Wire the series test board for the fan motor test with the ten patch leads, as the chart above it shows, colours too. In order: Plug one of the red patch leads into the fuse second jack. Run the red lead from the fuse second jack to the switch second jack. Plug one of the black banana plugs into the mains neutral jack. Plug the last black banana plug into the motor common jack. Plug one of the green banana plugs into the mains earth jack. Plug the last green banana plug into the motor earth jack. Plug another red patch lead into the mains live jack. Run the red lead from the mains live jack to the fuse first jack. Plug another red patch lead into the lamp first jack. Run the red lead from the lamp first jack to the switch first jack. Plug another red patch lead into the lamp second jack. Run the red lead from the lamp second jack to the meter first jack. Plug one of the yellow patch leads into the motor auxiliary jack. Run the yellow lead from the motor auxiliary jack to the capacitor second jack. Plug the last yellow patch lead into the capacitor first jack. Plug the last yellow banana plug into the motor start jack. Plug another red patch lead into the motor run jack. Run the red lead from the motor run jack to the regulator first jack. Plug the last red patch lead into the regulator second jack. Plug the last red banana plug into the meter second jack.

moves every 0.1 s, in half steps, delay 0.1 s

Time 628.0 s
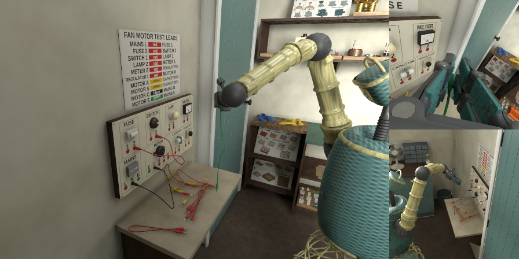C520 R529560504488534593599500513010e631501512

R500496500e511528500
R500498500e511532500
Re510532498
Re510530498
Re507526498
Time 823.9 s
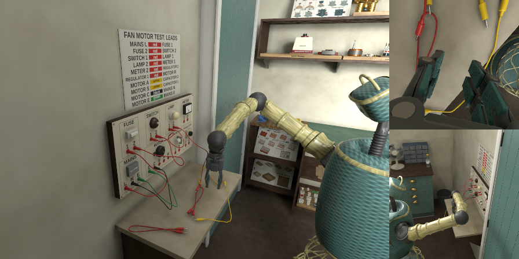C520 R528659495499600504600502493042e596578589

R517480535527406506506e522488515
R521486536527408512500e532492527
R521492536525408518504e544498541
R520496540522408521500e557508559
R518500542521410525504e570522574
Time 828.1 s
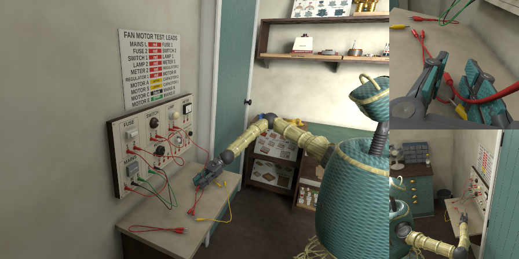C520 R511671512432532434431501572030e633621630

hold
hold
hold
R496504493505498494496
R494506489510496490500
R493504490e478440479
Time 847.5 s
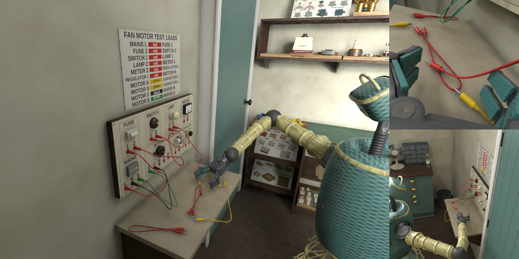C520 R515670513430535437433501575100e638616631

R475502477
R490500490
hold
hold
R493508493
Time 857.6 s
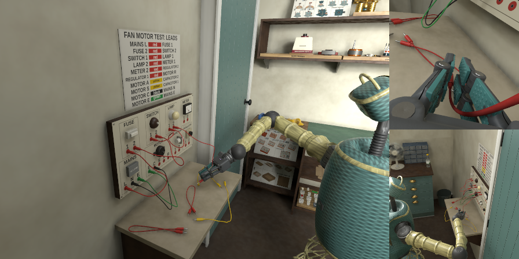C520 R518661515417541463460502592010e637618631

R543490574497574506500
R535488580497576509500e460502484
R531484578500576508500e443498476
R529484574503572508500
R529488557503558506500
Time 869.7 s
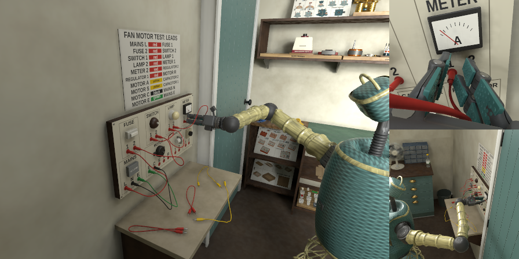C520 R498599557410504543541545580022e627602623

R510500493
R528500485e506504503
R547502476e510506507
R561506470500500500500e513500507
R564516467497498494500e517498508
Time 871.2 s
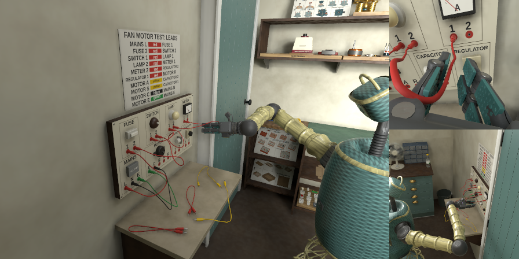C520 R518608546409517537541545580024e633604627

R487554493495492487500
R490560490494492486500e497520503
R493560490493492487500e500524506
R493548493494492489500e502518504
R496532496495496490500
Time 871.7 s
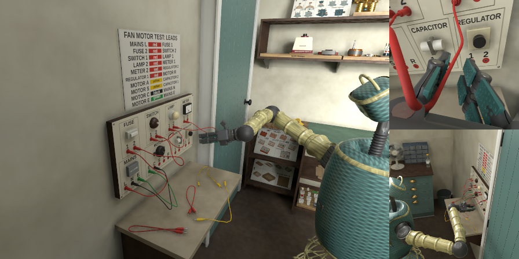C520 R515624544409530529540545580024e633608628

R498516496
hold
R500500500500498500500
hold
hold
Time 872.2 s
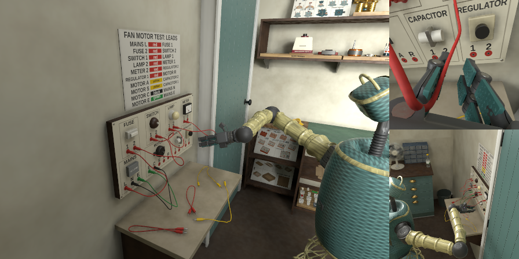C520 R515627544410533527540545580024e633609628

hold
R497506492500500500526
R492516485500500500532
R491524478
R493528472
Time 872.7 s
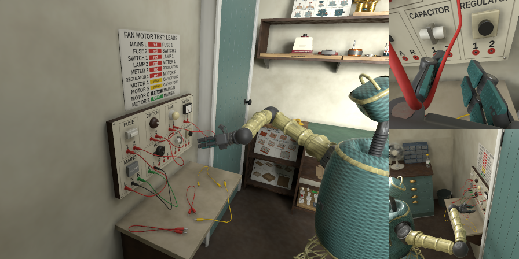C520 R514629542410533527540545580038e632609627

R509526470
R520522470
R518510481e490508496
hold
R500502500
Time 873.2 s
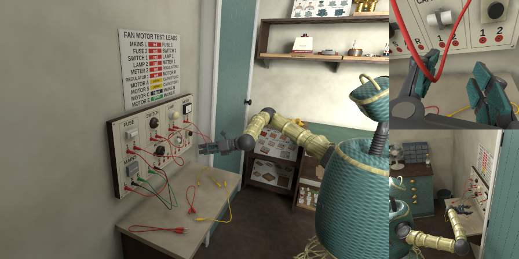C520 R516635536410533527540545580056e626610625

hold
R504500496
R521502489
R542506479501500499497
R561508464504500490500
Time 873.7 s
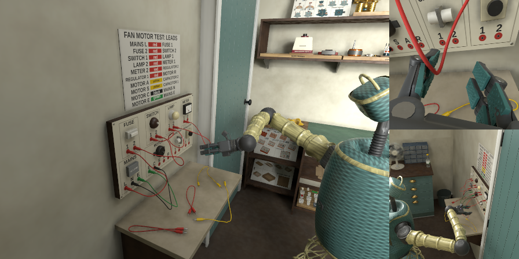C520 R520636534410533527540545580056e626611625

R569510453506502479489e475472482
R565510449511504459500e455454463
R554510449517504444496e442438448
R540506455514506447500e442442448
R527502468509506459500
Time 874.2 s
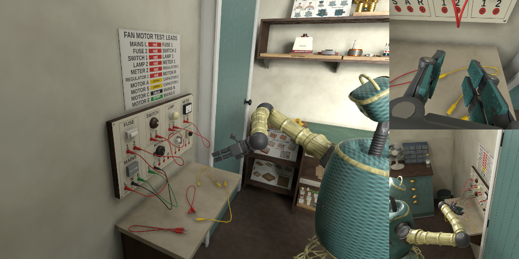C520 R536638522425557533552522582040e618601618

R514502485505504474500
R504500496
hold
hold
hold
R495504468503494500497
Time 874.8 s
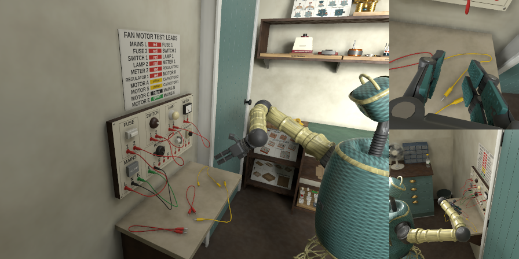C520 R539639519435567536557511582040e612595612

R491508434506488503494e448488453
R486510401509484503500e426484433
R484514386511480502497e415482415
R482518379511478505500e415484406
R481522377512476511500e419490405
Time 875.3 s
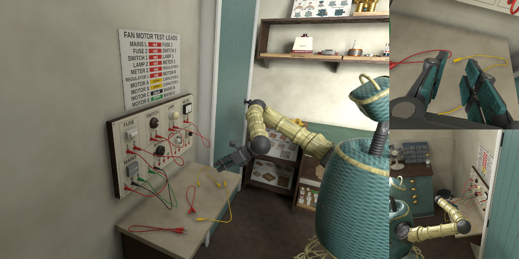C520 R536641500430564532547507588031e598591598

R478528380510474518500e426496406
R477534385511472524500e432504409
R475544386509470528500e441496406
R471550391508470532500e450480398
R465560403504472531500e455496408
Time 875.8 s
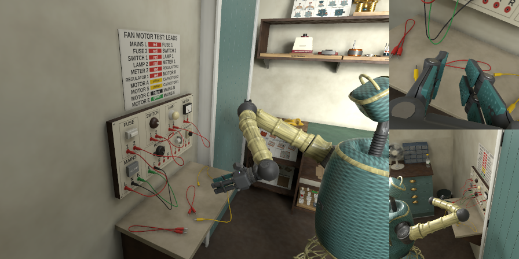C520 R529650468414547520524502597031e578590572

R457568421502476527500e462494409
R456564456502486516500e474496437
R463548484500494506500e485514475
R479526502
R492510506
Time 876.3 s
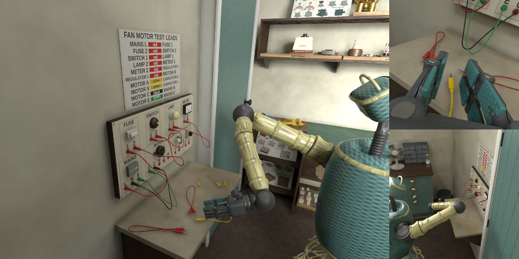C520 R518665451404529507508502600031e569589551

hold
hold
hold
hold
hold
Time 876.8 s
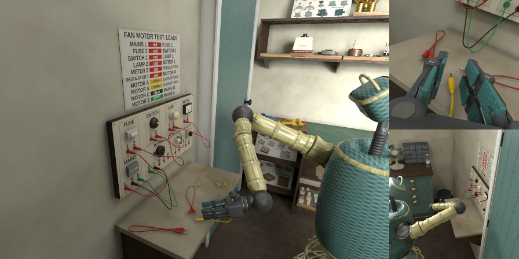C520 R517667451405529506507502600031e568590552

R499500501
hold
hold
hold
R494512503
R487526505
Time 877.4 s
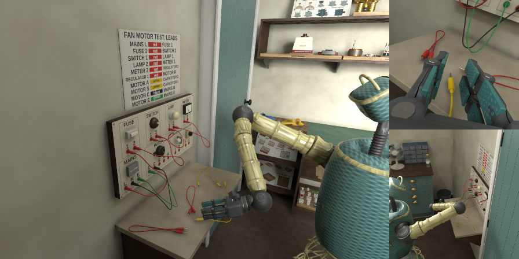C520 R517667452404529506507503600031e569590552

R483532506
R486528506e493522504
R493520504
R497512503500500500469
R500506500
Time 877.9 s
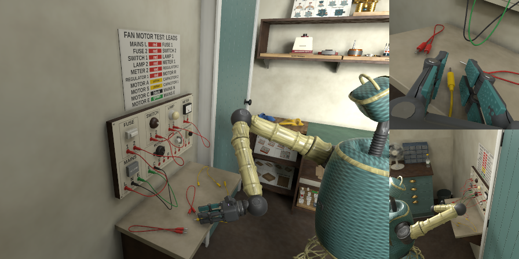C520 R514674453405529506507503600031e567595552

hold
hold
R500494500
R502468504
R506436511e523464528
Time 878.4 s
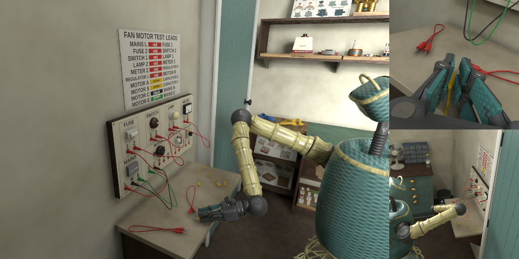C520 R514674453405529506507502600010e567595552

R509408528490504499500e538456553
R510398548479510496500e550456575
R509404572466516495500e560478600
R508420593453520497500e566508617
R496436606446522504500e567532624
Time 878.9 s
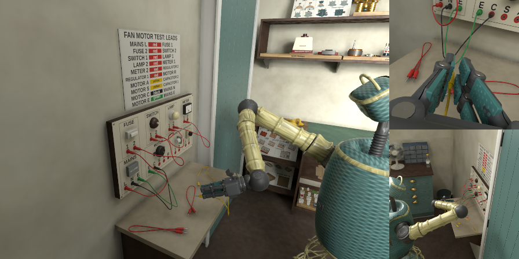C520 R516649466406533508516522596010e578585569

R482448612444524513500e566550620
R462464613443526523500e555568604
R447478609446526529500e543572582
R424490593457526525500e520564546
R405500572471524522500e496550513
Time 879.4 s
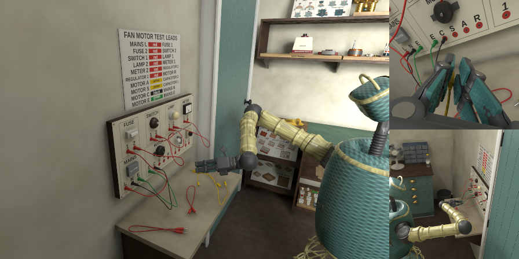C520 R507638496404524515528569567010e595599598

R388506554485518516500e483536495
R387508544495510509500e481514485
R409504535e488496486
R437502526
R468500514500500500500
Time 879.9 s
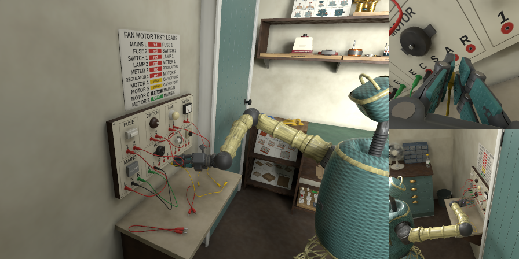C520 R481640510405517525528578555010e593605599

hold
hold
hold
hold
hold
R498500496
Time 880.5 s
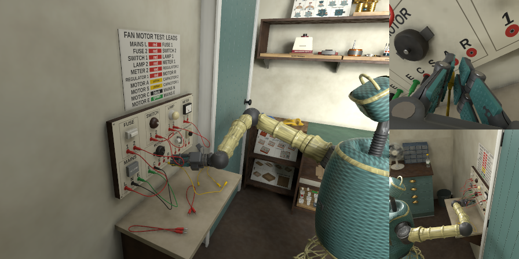C520 R478640512405517525528578555010e592605599

hold
hold
hold
R499498504501506501500
R499498507502510504500e491488486
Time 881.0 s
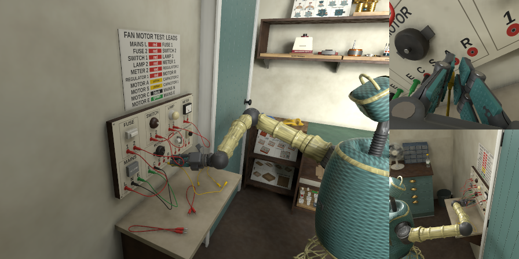C520 R478640511405517525528578555010e592605598

R497498506
R496498504
R492498506
R487500505
R489498503
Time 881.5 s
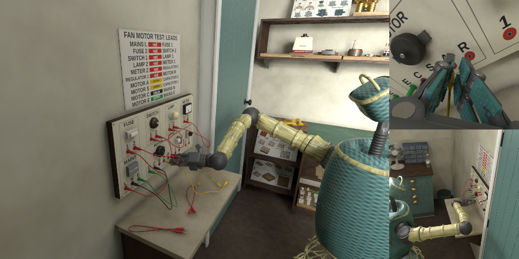C520 R477639513406515529529578555010e591604597

R490498505
hold
R494500503500502500500
hold
hold
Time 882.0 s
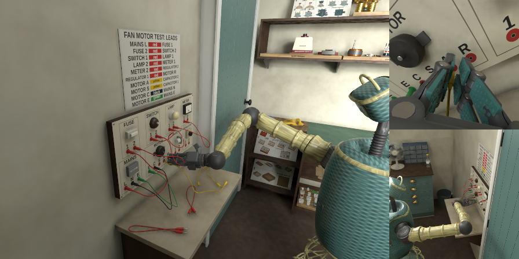C520 R475639514405515529529578555010e591603596

R496502502503508506500e488458469
R494502500506516511500e476430441
R494502500507520513500e471436434
R492500503507518513500e473456441
R490500507503512508500e483470459
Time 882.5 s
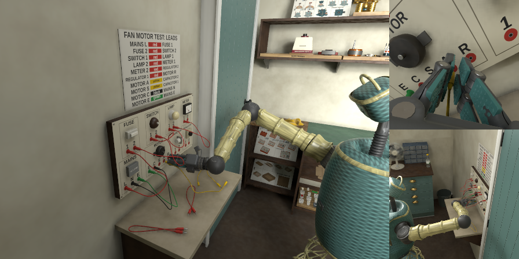C520 R475640513408509538530578555010e587593587

R485498510e494476478
R481498515e498478484
R475498518e497480483
R471500519502504504500e495484482
R467500521e495482479
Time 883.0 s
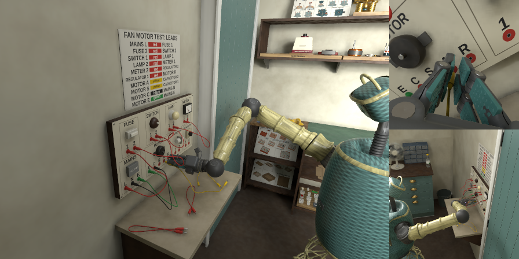C520 R475640513409506541530578555011e586585581

R467500521e495482479
R468500519e495482479
Re495482479
R481500515e496480477
R492500509e499470472
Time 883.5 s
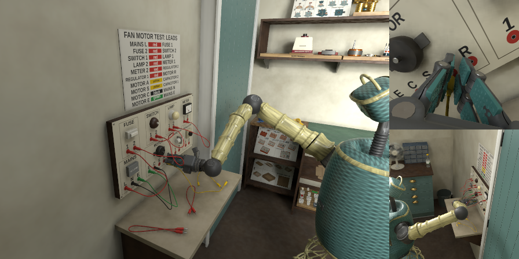C520 R472640514409506541530578555011e586579576

R500500503501504501513e499464466
R503500503501504501500e499476475
hold
hold
hold
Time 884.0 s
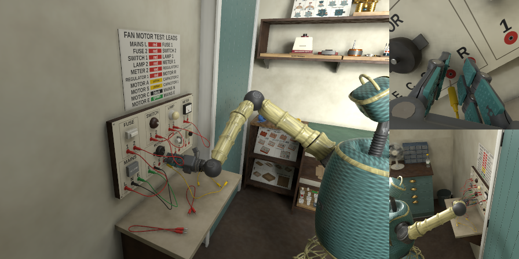C520 R473640515410505543530578555023e586573571

hold
hold
hold
hold
hold
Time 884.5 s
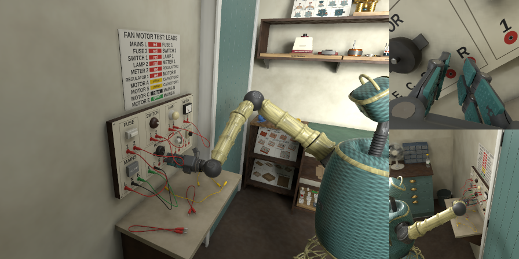C520 R473640515410505543530578555023e586573571

hold
R525502485e505468474
R550510470504498496504e509450459
R564526456522496480500e506452453
R557550454540496463506e498456441
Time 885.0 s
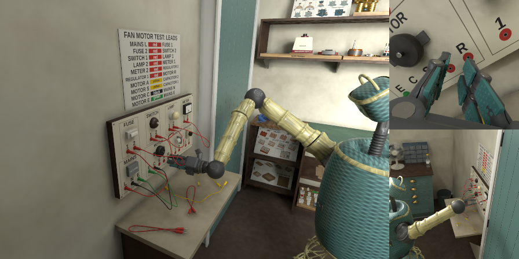C520 R478641512409505542530577556026e587567566

R527568462554496449500e488462420
R493576472561498442500e477472402
R461580486561504442500e464494395
R442580497554506446500e456518401
R446566507531506464500e461530439
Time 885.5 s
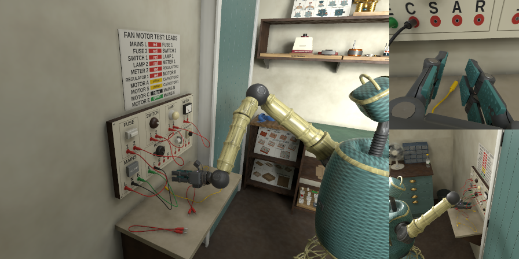C520 R481658503415524547552524582031e582560544

R464544512511502486503e474530478
R482522510e487520499
R495508506500500500500e496508502
hold
R501498499
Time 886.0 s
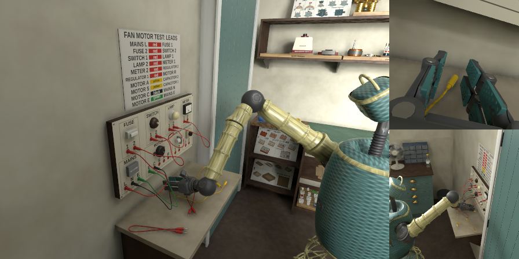C520 R472669506421530553556503582035e576566536

hold
hold
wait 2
R501498501
hold
hold
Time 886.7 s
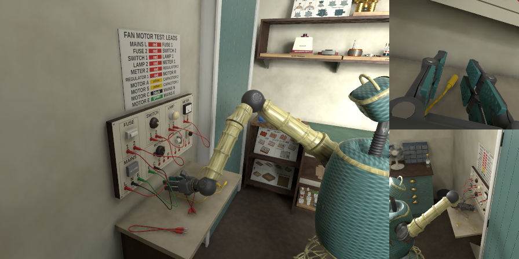C520 R472669505421530553556503583035e576566536

hold
R493510504
R489520509500500500497
R486524512
R488520510
R493514504e492514506
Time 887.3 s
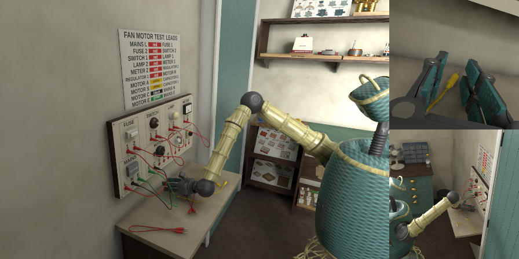C520 R470672507421530553557503582031e575568536

R497510500
hold
R500504500
R500504500500500500468
hold
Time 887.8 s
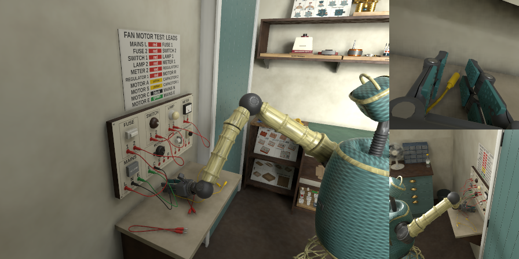C520 R469674508421530553557503582032e573570536

hold
hold
hold
hold
R524490487
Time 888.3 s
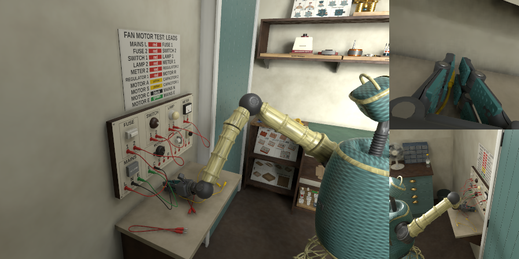C520 R470674508421529554557502582010e573570536

R549474474e521466501
R567442470503496497500e537444502
R567418473507494496500e552424500
R555400483514492494500e564416502
R535390495515490492500e570416508
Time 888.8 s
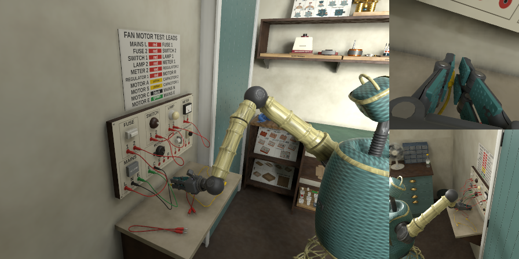C520 R482663502420530551554500584010e581559536

R507388513517490494500e568426512
R481398526515492495500e556446514
R461436529511496497500e529476513
R456474527e502500510
R469494515e493508504
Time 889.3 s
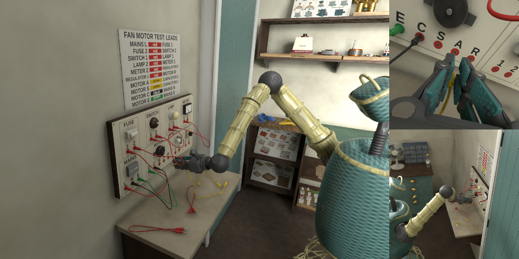C520 R482638506417528549547486587010e596543539

R490498505
hold
hold
hold
hold
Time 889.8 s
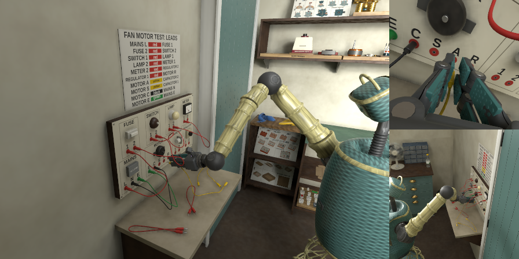C520 R478637508417527549547485587010e595544540

hold
R492494500
R484490499500502497500
R486492500
R490496502
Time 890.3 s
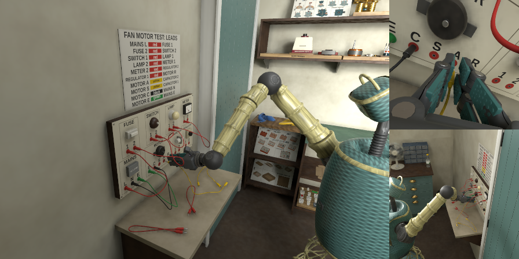C520 R476636508418528550547485587010e595544540

R492500503
R490500505
R489500506
R489500506
hold
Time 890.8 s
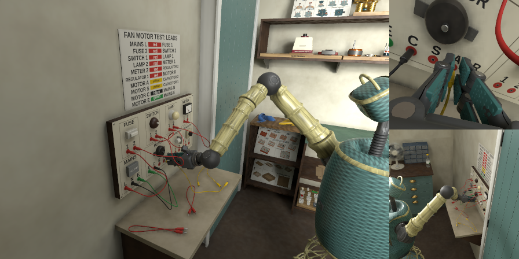C520 R473636509418528550547485587010e594544539

R496500502
hold
hold
R494502503506498514500e489510498
R492502503511496524500
